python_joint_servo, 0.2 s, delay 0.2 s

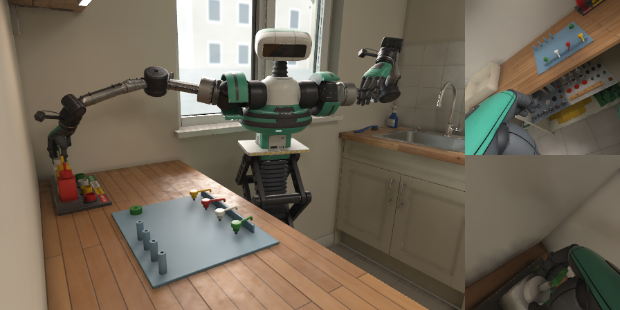R joints 51 110 -75 59 78 -75 96, 90 -859 131, 1 -1 -100, -75 -66 0, 32, tips 15 24 124, 24 71 125, 6 70 125, -10 43 56, -22 42 51. L joints 107 91 -64 129 127 -84 -15, 298 236 337, 0 0 -100, -46 89 0, 96, tips 15 12 123, 21 -106 124, 4 -106 125, -13 -107 122, -28 -104 102. Torso joints 300. Base. Camera 1295 -510 438, -94 23 -26, 24 97 0
right.servo_j([0.886, 1.921, -1.314, 1.033, 1.356, -1.313, 1.683])
right.gripper.move(0.032)
right.move_thumb(0.015, 0.024, 0.124)
right.move_index(0.024, 0.071, 0.125)
right.move_middle(0.006, 0.070, 0.125)
right.move_ring(-0.010, 0.043, 0.056)
right.move_little(-0.022, 0.042, 0.051)
left.servo_j([1.869, 1.590, -1.115, 2.248, 2.225, -1.467, -0.266])
left.gripper.move(0.096)
left.move_thumb(0.015, 0.012, 0.123)
left.move_index(0.021, -0.106, 0.124)
left.move_middle(0.004, -0.106, 0.125)
left.move_ring(-0.013, -0.107, 0.122)
left.move_little(-0.028, -0.104, 0.102)
torso.move(0.300)
base.move(0.000, 0.000, 0.000)

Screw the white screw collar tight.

right.servo_j([0.945, 2.065, -1.422, 1.213, 1.374, -1.053, 1.435])
right.gripper.move(0.039)
right.move_thumb(0.014, 0.021, 0.124)
right.move_index(0.024, 0.076, 0.125)
right.move_middle(0.006, 0.073, 0.125)
right.move_ring(-0.011, 0.042, 0.056)
right.move_little(-0.021, 0.041, 0.052)
left.servo_j([1.870, 1.595, -1.114, 2.250, 2.228, -1.467, -0.268])
